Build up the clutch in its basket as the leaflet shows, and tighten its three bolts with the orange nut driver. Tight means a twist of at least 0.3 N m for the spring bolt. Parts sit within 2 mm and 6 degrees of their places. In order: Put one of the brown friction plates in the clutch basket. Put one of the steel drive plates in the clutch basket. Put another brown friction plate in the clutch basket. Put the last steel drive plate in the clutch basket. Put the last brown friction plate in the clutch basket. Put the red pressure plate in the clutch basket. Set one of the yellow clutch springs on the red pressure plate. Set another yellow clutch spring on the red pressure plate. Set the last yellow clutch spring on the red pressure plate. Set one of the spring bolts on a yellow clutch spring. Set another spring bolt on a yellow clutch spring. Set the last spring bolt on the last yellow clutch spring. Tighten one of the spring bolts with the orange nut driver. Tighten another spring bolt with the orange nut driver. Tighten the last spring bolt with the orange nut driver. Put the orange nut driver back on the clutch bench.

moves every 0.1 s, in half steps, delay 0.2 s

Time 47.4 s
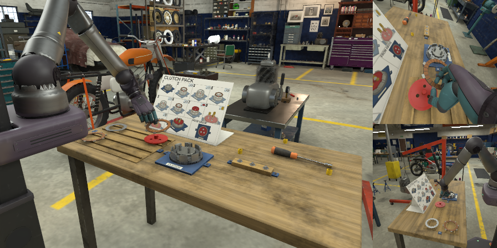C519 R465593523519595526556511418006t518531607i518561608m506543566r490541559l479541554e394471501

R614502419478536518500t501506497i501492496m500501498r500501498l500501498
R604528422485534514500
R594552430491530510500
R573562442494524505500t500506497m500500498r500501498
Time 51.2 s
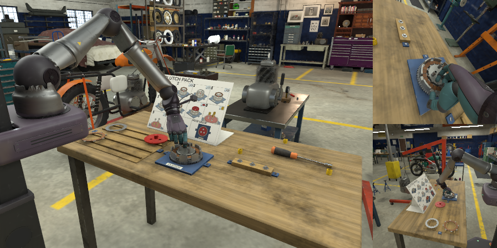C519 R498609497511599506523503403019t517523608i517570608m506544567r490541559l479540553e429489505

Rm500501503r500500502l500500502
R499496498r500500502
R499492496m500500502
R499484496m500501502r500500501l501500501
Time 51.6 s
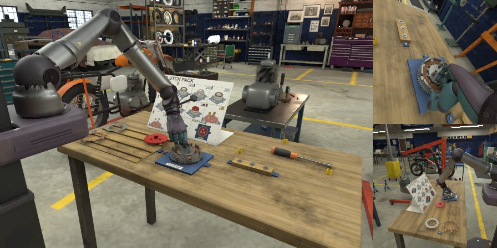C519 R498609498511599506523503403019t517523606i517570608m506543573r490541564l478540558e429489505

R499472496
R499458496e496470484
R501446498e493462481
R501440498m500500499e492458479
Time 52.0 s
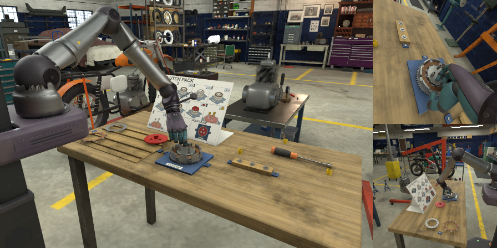C519 R497607498511599506523503403019t517523606i517570608m506544575r490541566l479539559e429487505

R501438498
R501446498
R501460498
R501476498
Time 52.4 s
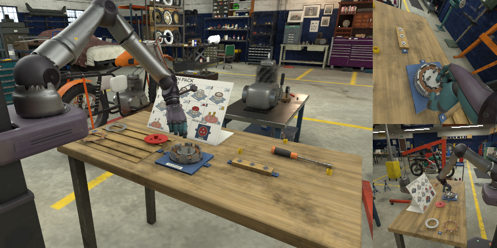C519 R498598498511599506523503403019t517523606i517570608m506544574r490541566l479539559e427481501

hold
hold
hold
hold
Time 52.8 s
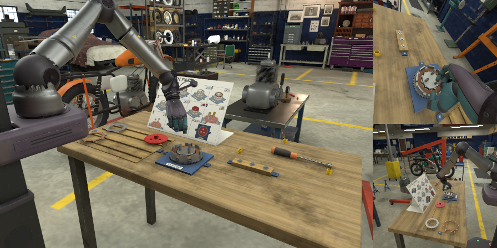C519 R498594498511599506523503403019t517523606i517570608m506544574r490541566l479539559e426478500

Rt500500501i500501502m500499501
Rt501495509i500508511m499500512
Rt502483517i501521517m498509532
Rt499472515i505529513m499538546
Rt500472507i505522505m501559536
Rt499483501i506510500m502545517
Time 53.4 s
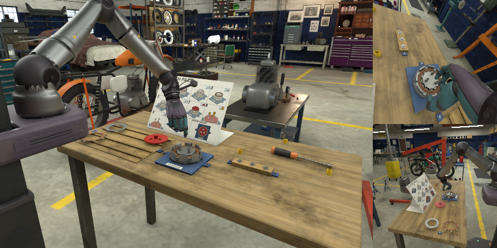C519 R498594498511599506523503403040t518512620i517587624m505547599r490541566l479539559e426478500

Rt498493499i503505499m502527502
Rt498497499m500511499
hold
hold
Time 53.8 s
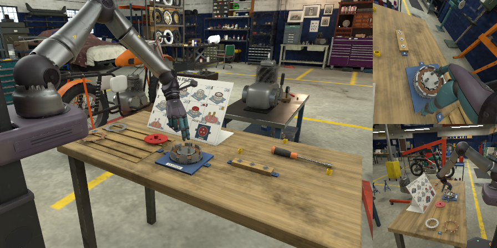C519 R498594498511599506523503403096t516489624i523604625m506602626r490541566l479539559e426478500

Rm500501500
hold
R491496503500498500500t500517501i500488500m500487500
R477488514500496500500m500487500
R450482535502492501500t500515501i500489500m500488500
R418478559505486497500t500513500i501489500m500488500
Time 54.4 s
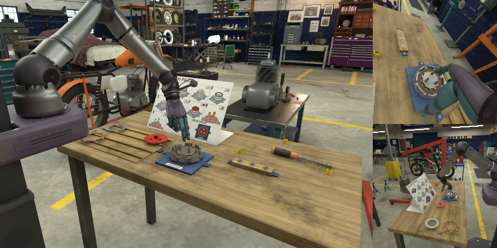C519 R497594498511599506523503403096t515492624i523601626m506603625r490541566l479539559e426477500

R390482582512482495500t499515500i501487500m500488500
R370490595517478491500t500513500i500489500m500488500e401466496
R357496602522478490500t500510500i500488500m500488500
R352502604526476489500t500509500i500488500m500488500
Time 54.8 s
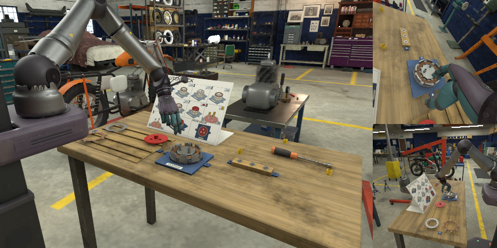C519 R487591506512599509529505405057t515513624i524584625m506586625r490541566l479539559e417474500

R352504604526476491500t500507500i500490500m500488500
R354508607523476492500t500503499i500498499m500498499
R356510607513476498500t500502500i500497500m500496500
R355516609499476504500t500501500m500499500e439526515
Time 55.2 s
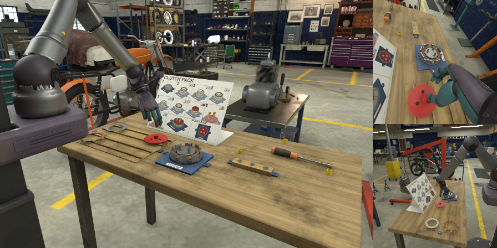C519 R465591524516596523542514410030t515525624i524569625m506570625r490541566l479539559e400470499

R356520612485476510500t500506499i499495500m500496500r500500498l500500498
R358526614473476515500t500501500i500499500m500499500r499500500l500499500
R358528614466476517500r500500501l500500501
R358528614462476516500
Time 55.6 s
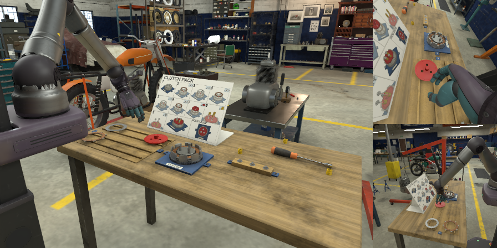C519 R442593542513595527553516417024t515527624i524566625m506567625r490541565l479539559e388473501

R359528611464476515500i500501500
R364528608469478514500
R379526591476480510500
R406520572486484506500
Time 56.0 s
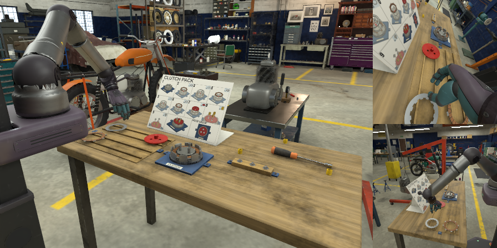C519 R419598561502600508563505422024t515527624i524566625m506567625r490541566l479539560e384488510

R436512546493490504500
R466504523
hold
hold
